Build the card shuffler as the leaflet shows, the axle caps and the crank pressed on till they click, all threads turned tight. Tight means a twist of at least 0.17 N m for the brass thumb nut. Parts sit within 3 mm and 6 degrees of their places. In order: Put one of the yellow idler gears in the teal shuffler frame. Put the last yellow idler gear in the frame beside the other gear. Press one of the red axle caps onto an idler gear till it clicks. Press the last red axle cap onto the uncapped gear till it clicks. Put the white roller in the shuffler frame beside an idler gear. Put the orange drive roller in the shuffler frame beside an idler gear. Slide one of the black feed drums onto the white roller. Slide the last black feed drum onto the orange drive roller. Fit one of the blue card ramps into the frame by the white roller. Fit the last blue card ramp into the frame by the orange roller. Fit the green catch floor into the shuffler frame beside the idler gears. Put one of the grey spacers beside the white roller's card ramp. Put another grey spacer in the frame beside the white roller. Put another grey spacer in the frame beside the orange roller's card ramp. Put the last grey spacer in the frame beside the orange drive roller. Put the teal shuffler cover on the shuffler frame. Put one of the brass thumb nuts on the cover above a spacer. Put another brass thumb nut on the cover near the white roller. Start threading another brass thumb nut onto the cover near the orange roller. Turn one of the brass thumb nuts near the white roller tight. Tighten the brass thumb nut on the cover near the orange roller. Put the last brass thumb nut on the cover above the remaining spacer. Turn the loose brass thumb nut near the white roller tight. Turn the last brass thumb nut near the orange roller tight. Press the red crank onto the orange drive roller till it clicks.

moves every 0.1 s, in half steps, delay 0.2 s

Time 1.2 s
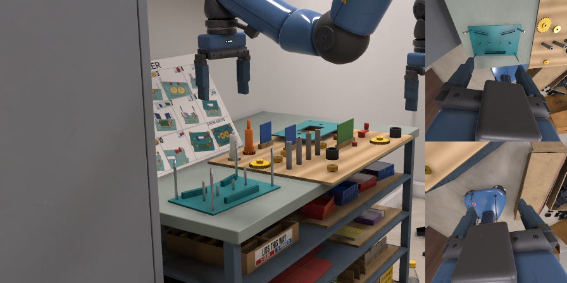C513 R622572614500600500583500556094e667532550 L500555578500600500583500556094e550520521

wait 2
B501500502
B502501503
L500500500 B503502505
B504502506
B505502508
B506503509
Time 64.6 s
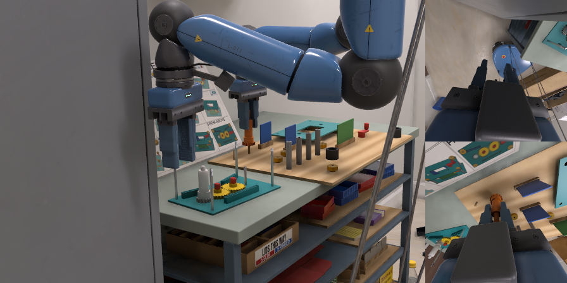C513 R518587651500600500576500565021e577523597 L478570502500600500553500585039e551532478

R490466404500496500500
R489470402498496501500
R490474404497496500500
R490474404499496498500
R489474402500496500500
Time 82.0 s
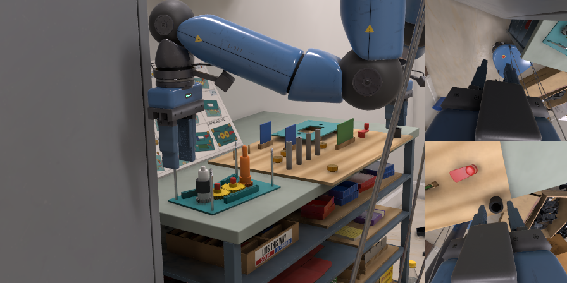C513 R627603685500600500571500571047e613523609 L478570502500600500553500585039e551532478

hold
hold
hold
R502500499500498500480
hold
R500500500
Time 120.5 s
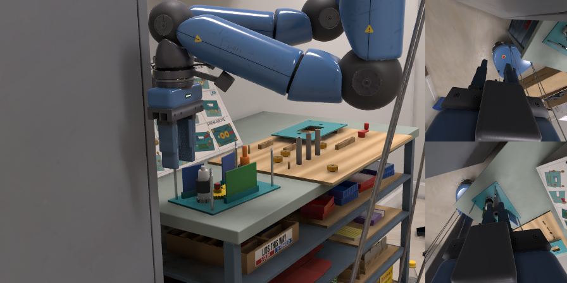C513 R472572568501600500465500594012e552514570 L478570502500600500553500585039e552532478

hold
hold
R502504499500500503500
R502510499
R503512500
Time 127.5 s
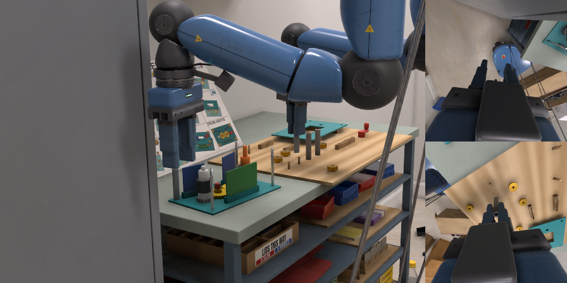C513 R544585619500600501442499581012e607532570 L478570502500600500553500585039e552532478

R434482414498494501500
R434482414498494501500
R437482415498494501500
R437484415498494501500
R436484413498494501500
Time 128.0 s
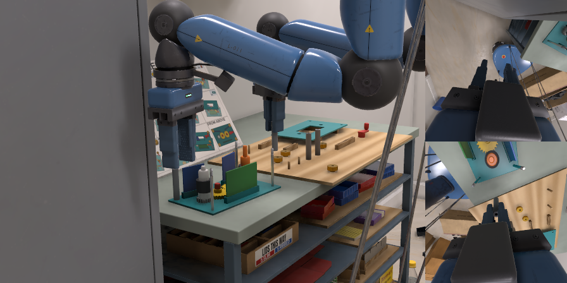C513 R526579596500600501437499578012e601532572 L478570502500600500553500585039e551532478

R434482414497494500500
R434482414497494500500
R434484414498494501500
R436484413498494501500
R437484415500494500500
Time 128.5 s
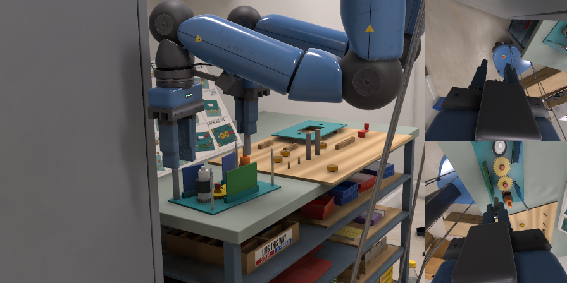C513 R508574572500600500432500574012e585529570 L478570502500600500553500585039e552532478

R440488420500496500500
R451496434498496501500
R465502454
R483504476
hold
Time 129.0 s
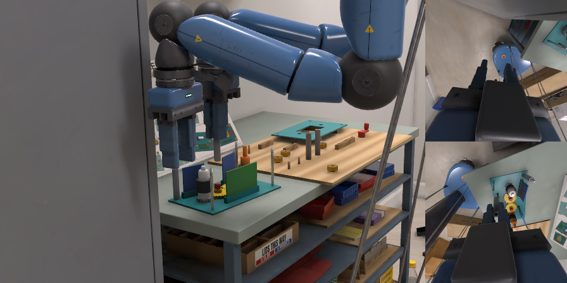C513 R493572551500600500429500571012e570524564 L478570502500600500553500585039e552532478

hold
hold
hold
hold
R500504500
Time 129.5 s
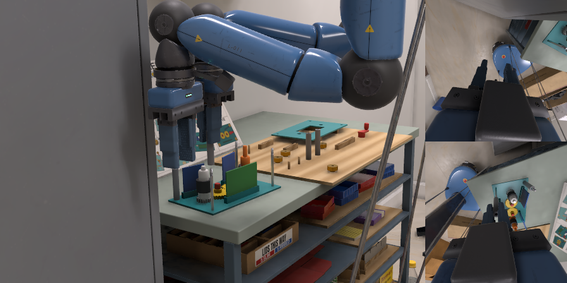C513 R492572550500600500429500571012e570524564 L478570502500600500553500585039e552532478

R500508500498500501500
R501512502
R501516502
R500526500
R500540500
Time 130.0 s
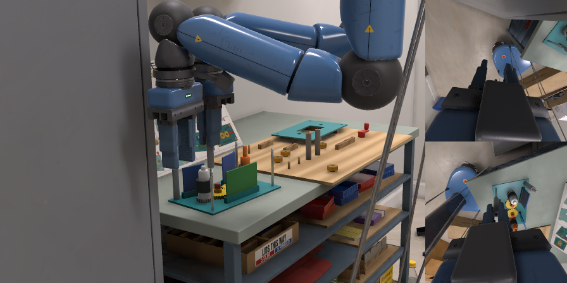C513 R492575550499600499429500571012e570524564 L478570502500600500553500585039e551532478

R500550500
R500554500
R500554500
R500554500
R500546500
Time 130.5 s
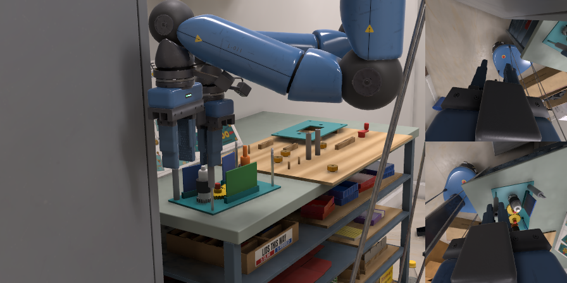C513 R491587550500600499429500571012e570524564 L478570502500600500553500585039e552532478

R500536500
R500520500
hold
hold
R500500500500500500516
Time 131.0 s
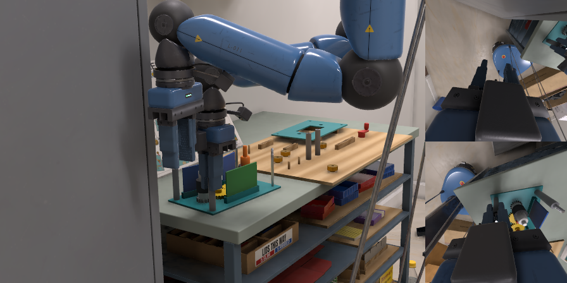C513 R491597550499600499429500571012e569524564 L478570502500600500553500585039e552532478

hold
hold
hold
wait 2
R500494500
R500472500
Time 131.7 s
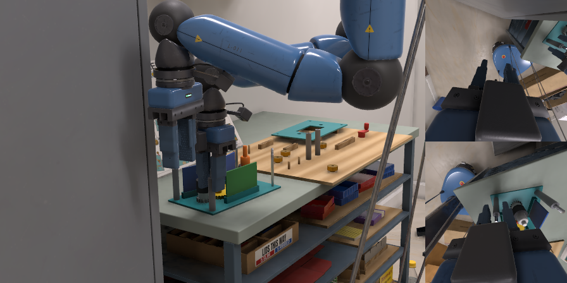C513 R491597550499600499429500571028e569524564 L478570502500600500553500585039e552532478

R502448503
R516436518
R531438540500498500500
R547462562
R560486578502498499500
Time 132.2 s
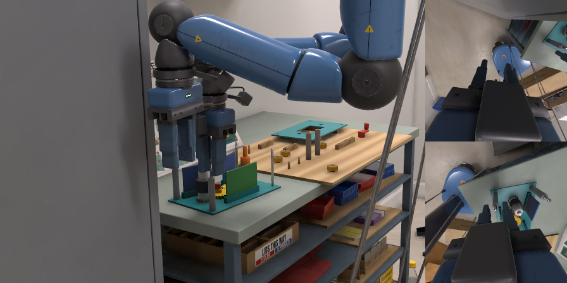C513 R494585552499600499429500570028e575526566 L478570502500600500553500585039e551532478

R566500586502498499500
R564504587500496500500
R566504586
R565504584502498499500
R563504585502498499500
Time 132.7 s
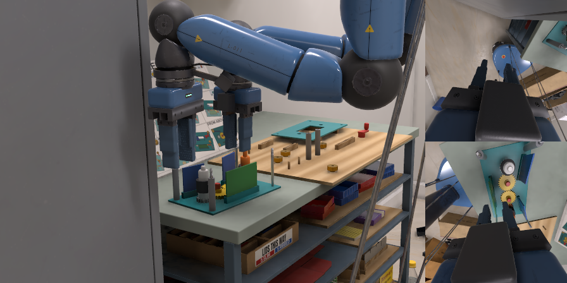C513 R510582574499600499427500568028e592531572 L478570502500600500553500585039e551532478

R564504587502498499500
R564504587502496499500
R564504587
R564504587502498499500
R565504584503498498500
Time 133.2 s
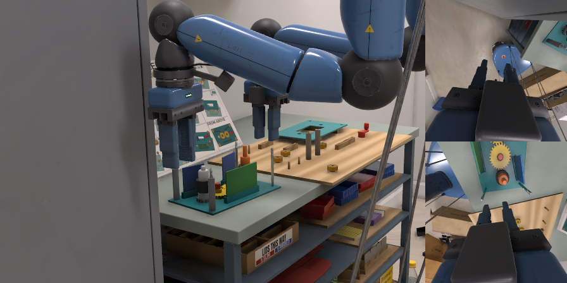C513 R528583598499600499425500567028e604532572 L478570502500600500553500585039e551532478

R563504585503496498500
R564506587
R563506585502498499500
R560508580502498499500
R548514564502498499500
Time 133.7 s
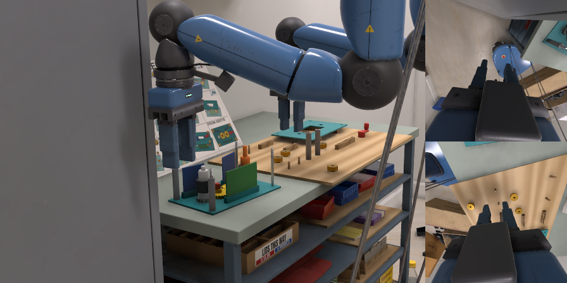C513 R545584622500600499424500565028e606532571 L478570502500600500553500585039e552532478

R535516546
R517510524
hold
R501500502
hold
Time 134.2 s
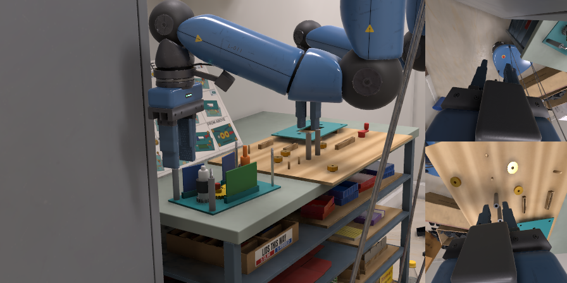C513 R555587634500600500423500564028e605532572 L478570502500600500553500585039e552532478

R500504500
R500520500
R503534500
R503538500
R500532500
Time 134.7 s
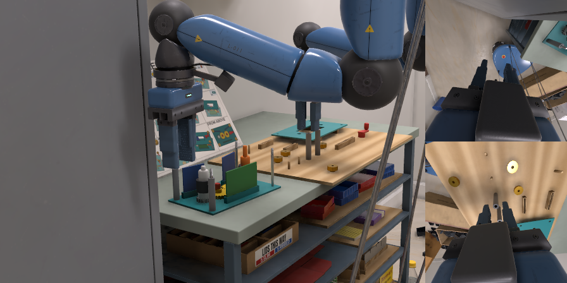C513 R555590635500600500423500564028e605532572 L478570502500600500553500585039e552532478

R500518500
hold
hold
hold
R500498500500498500481
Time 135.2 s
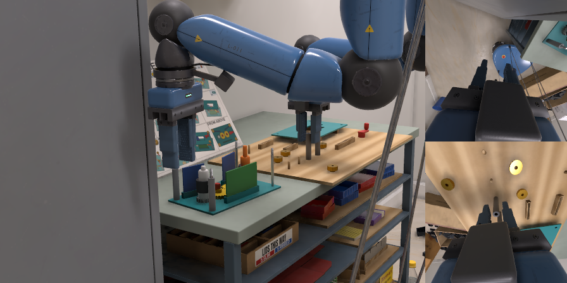C513 R555596635500600500423500564028e605532572 L478570502500600500553500585039e552532478

hold
hold
hold
R500500500
hold
R500490500
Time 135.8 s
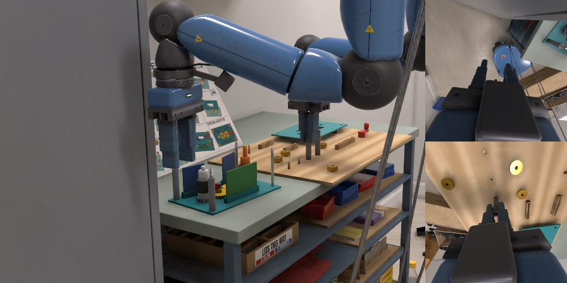C513 R555596635500600500423500563013e605532572 L478570502500600500553500585039e552532478

R500474500500500500496
R491458494
R476444483500496500500
R451444469500490500500
R429456455500486500500
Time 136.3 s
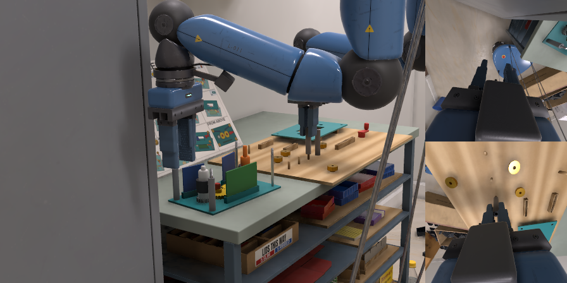C513 R553587633500600501422500562013e605532572 L478570502500600500553500585039e552532478

R417466446498482501500
R413470444497482500500
R412472445498482501500
R412474445498480501500
R413474444498482501500
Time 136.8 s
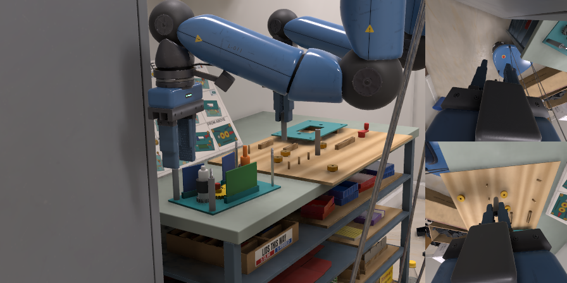C513 R533578620500600501414500551013e597531576 L478570502500600500553500585039e551532478

R413476444498482501500
R425484450500484500500
R441494461500488500500
R461500476498492501500
R485502489
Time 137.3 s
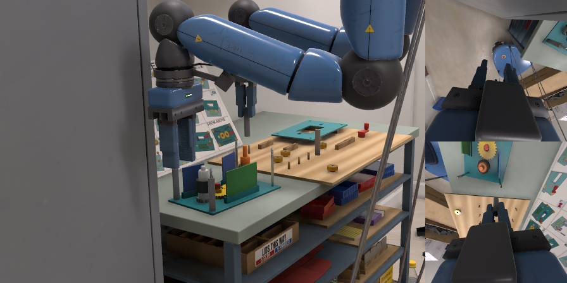C513 R511572606500600501407500536013e583529579 L478570502500600500553500585039e552532478

R499500498
hold
hold
hold
R500504500498500501500
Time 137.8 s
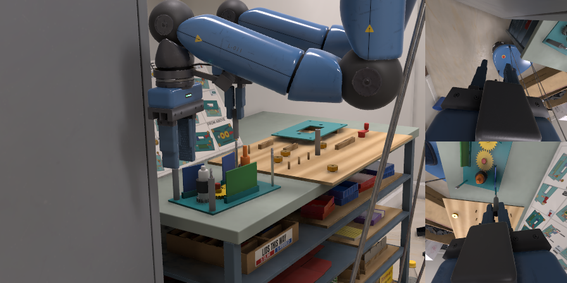C513 R507572604500600500406500534013e582528579 L478570502500600500553500585039e552532478

R499508498
R500512500498500501500
R500516500
R500526500
R500540500
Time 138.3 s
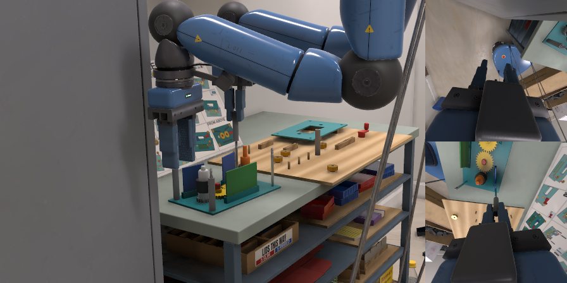C513 R507575604499600499406500534013e582528579 L478570502500600500553500585039e551532478

R500548500
R500554500
R500556500
R500554500
R501546502
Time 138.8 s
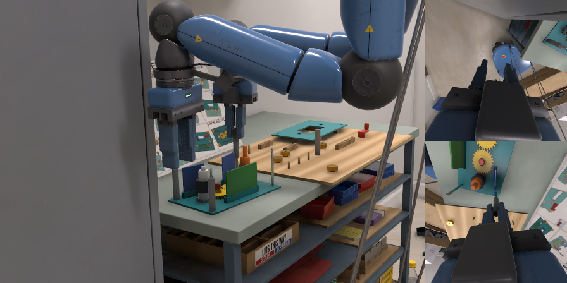C513 R507587604499600499406500534013e583529579 L478570502500600500553500585039e552532478

R502536499
R502520499
hold
hold
R500502500500500500515
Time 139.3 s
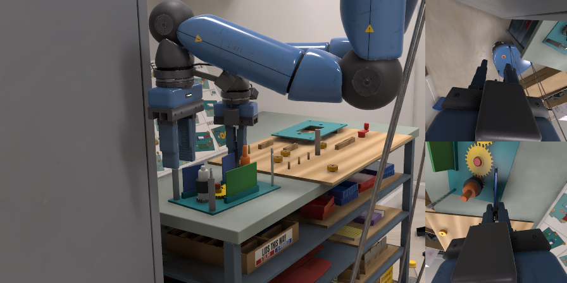C513 R507597604499600499406499534013e583528579 L478570502500600500553500585039e552532478

hold
hold
hold
hold
hold
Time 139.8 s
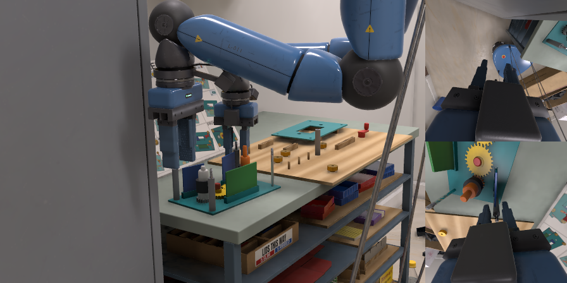C513 R507597604499600499406500534028e583529579 L478570502500600500553500585039e552532478

R500484500
R500462500
R504440502
R509420506
R526426519499504498500
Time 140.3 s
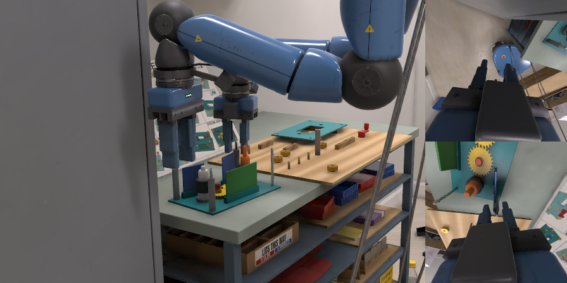C513 R508587604499600499406499534028e584529578 L478570502500600500553500585039e551532478

R552456539499510498500
R571484552502514499500
R581498558502514499500
R581504558500514497500
R579506556502514499500
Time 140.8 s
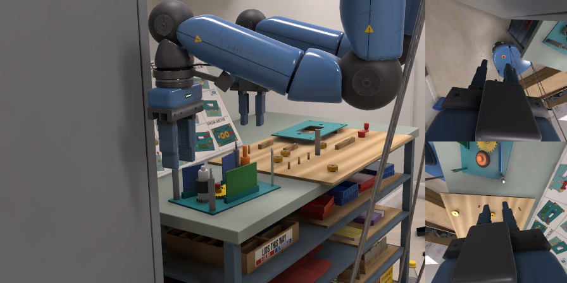C513 R522578615499600499409499542028e593531578 L478570502500600500553500585039e551532478

R579506556502514499500
R581506558502516499500
R579506559502516499500
R578506558502514499500
R577510556500514497500
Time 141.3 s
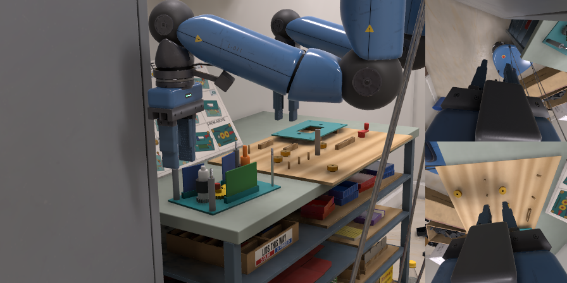C513 R544580631499600500416499555028e601532575 L478570502500600500553500585039e551532478

R575518554500514497500
R561526545502510499500
R541532530502506499500
R523528515502504499500
R507512507
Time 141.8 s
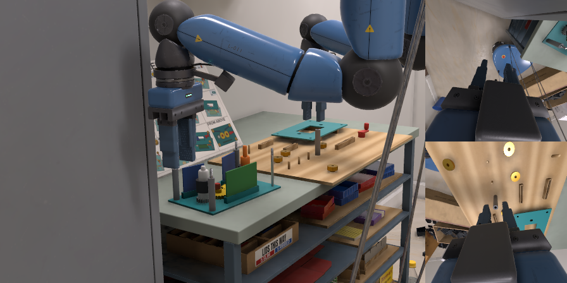C513 R562586643500600500422500563028e604532575 L478570502500600500553500585039e552532478

R501502502
hold
hold
R500518500
R500536500
R500540500
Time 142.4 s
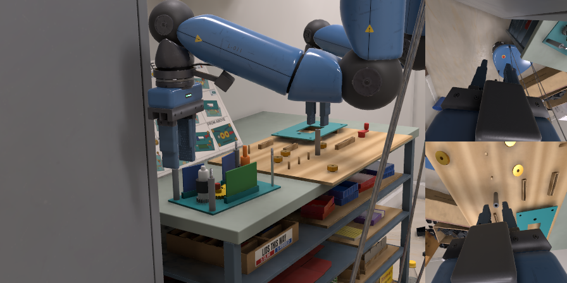C513 R563588644500600501423500564028e604532575 L478570502500600500553500585039e552532478

R500532500
R500518500
hold
hold
hold
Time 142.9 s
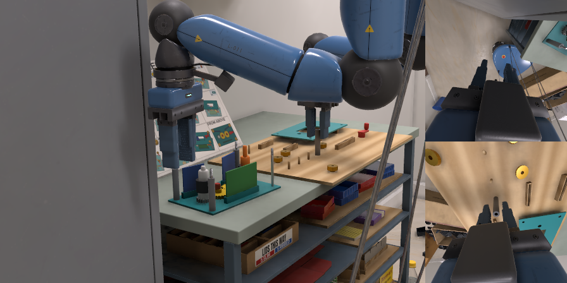C513 R563596644500600500423500564028e604532576 L478570502500600500553500585039e552532478

R502500499500500500481
hold
hold
hold
hold
hold
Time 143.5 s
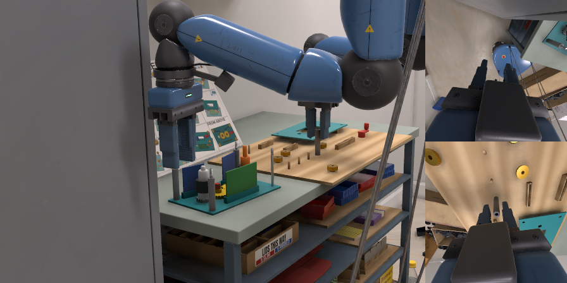C513 R563596644500600500423500564021e604532575 L478570502500600500553500585039e552532478

hold
hold
R500490500
R500472500
R493456490
R484446474
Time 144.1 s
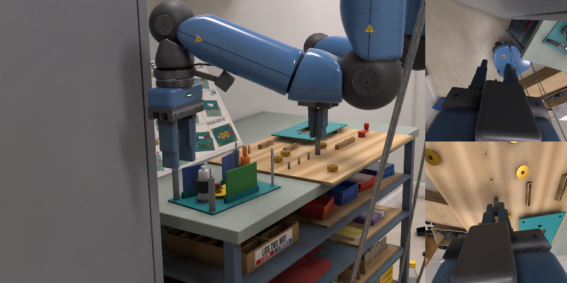C513 R563594644500600500423500564013e604532575 L478570502500600500553500585039e552532478

R470448450498502501500
R456460428497504500500
R449470414499504498500
R445474409500504500500
R444478407498504501500
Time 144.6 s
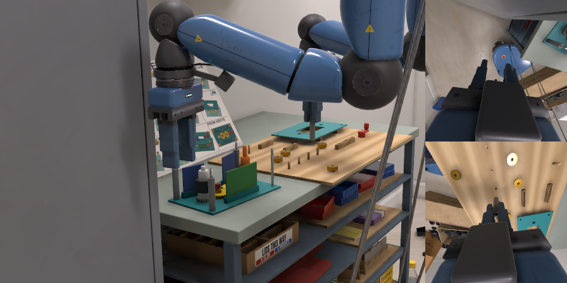C513 R555582632500600501424500565013e607532570 L478570502500600500553500585039e551532478

R445478409497504502500
R445478409498504501500
R445478409498504501500
R445480409498504501500
R443482410497504500500
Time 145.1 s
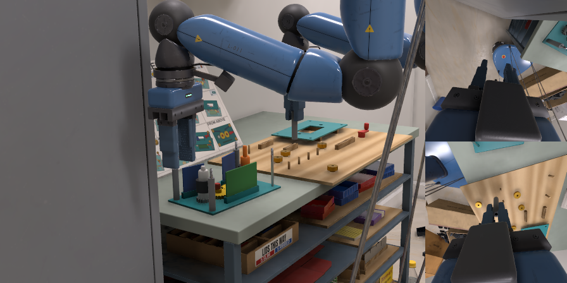C513 R540575606500600501427499568013e609532569 L478570502500600500553500585039e551532478

R450488420497504500500
R460498437
R475502461
R488502484
hold
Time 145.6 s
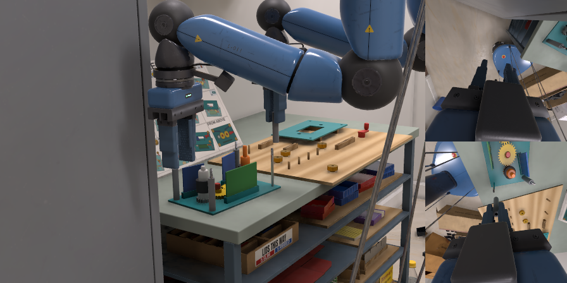C513 R527572586500600501429500570013e603532571 L478570502500600500553500585039e551532478

hold
hold
R502504499
R502508499498500501500
R500512500
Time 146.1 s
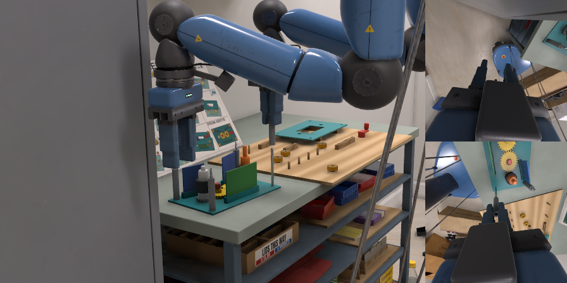C513 R526572585500600500429500570013e603532571 L478570502500600500553500585039e552532478

R500516500
R500528500
R500540500
R500548500
R500554500
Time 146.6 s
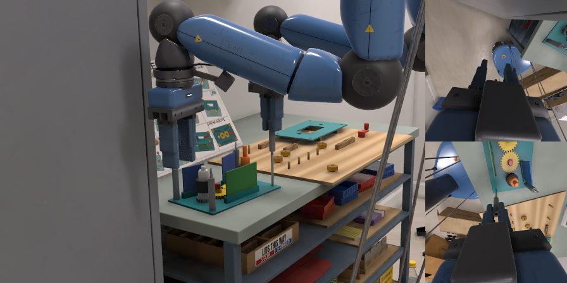C513 R527578585500600499429500570013e604532571 L478570502500600500553500585039e552532478

R500556500
R500554500
R500546500
R500536500
R500520500
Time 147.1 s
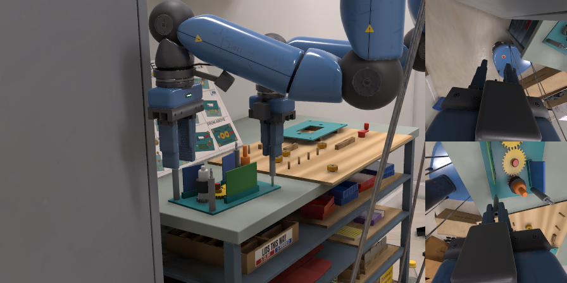C513 R526593585500600499429501570013e605532571 L478570502500600500553500585039e552532478

hold
hold
R500500500500500500540
R500500500500500500540
R500500500500500500540
R500500500500500500540
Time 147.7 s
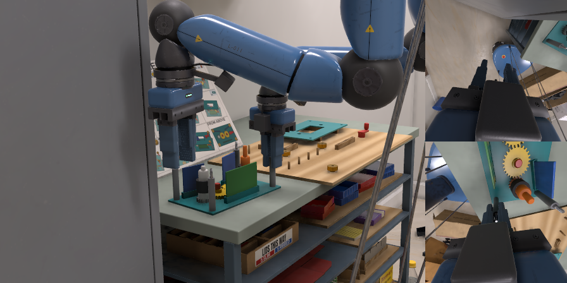C513 R526597585500600499429500570013e605532571 L478570502500600500553500585039e552532478

R500500500500500500536
hold
hold
hold
R500494500
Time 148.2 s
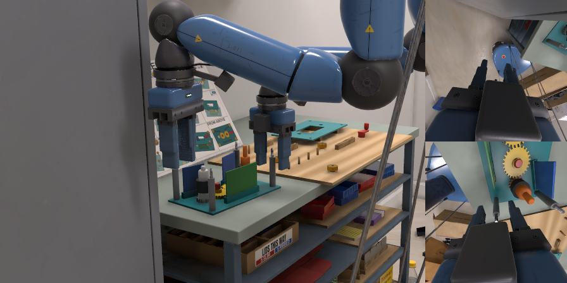C513 R526597585500600499429500570053e605532571 L478570502500600500553500585039e552532478

R500472500
R502448503
R512438524
R524444547500498500500
R537470572
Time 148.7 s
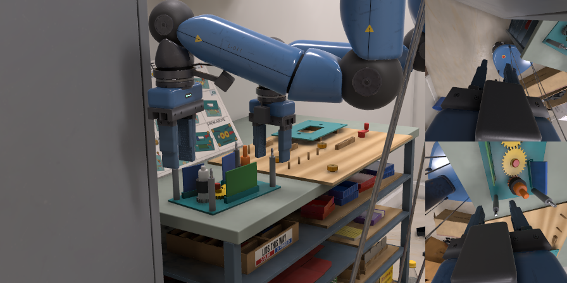C513 R527589586499600499429500570057e606532571 L478570502500600500553500585039e552532478

R543498592500498500500
R546512600502498499500
R546514600502496499500
R545514598
R545516598502498499500
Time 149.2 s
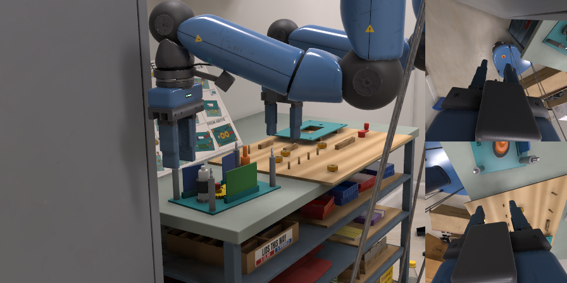C513 R538585608499600499427500568057e607532570 L478570502500600500553500585039e552532478

R546516600
R546516600502496499500
R545514601
R546514600503498498500
R547516601503498498500
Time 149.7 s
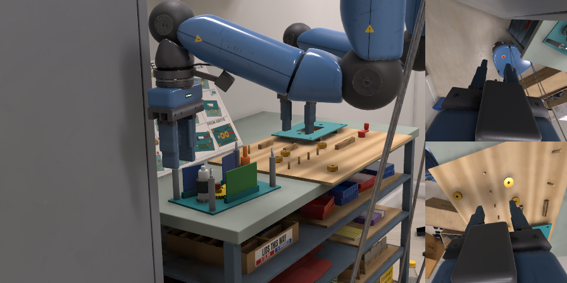C513 R550589635499600498425500566057e602532576 L478570502500600500553500585039e551532478

R546516600502496499500
R546514600
R546514600503498500500
R545514601503496500500
R546514600502496499500
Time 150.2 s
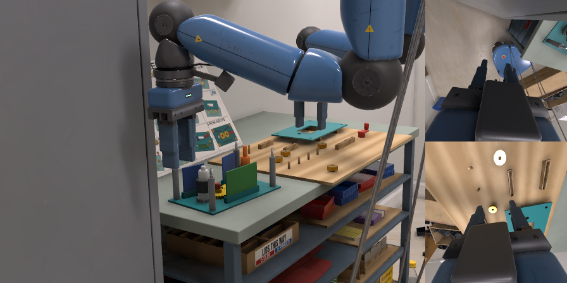C513 R563593663500600499424500565057e597529593 L478570502500600500553500585039e552532478

R545516598
R542518590502498499500
R533520574
R524520554502498499500
R511512526
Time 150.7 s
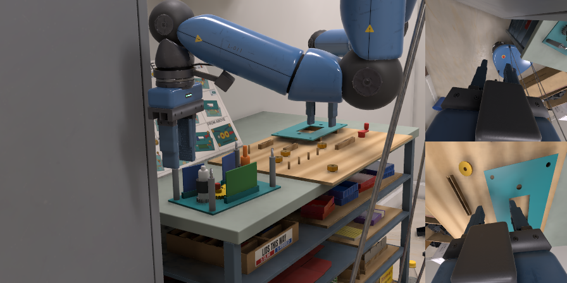C513 R575598688500600499422500562057e595519616 L478570502500600500553500585039e552532478

R503502508
R500498500
hold
hold
hold
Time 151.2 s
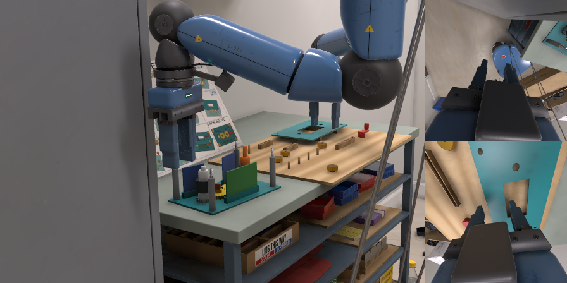C513 R577600694500600500421500562057e595517620 L478570502500600500553500585039e552532478

R498514501
R498526501
R500526500
R499520498
R500510500
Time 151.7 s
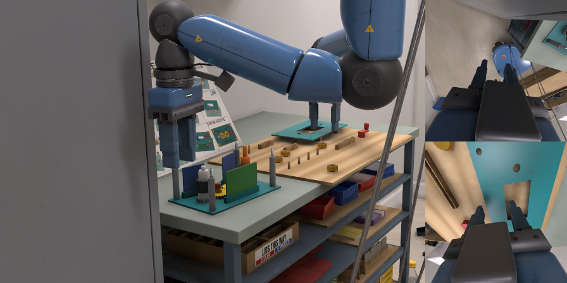C513 R577604694500600500421500562057e594515622 L478570502500600500553500585039e552532478

hold
hold
hold
R499500498500500500460
R499500498500500500460
R500500500500500500460
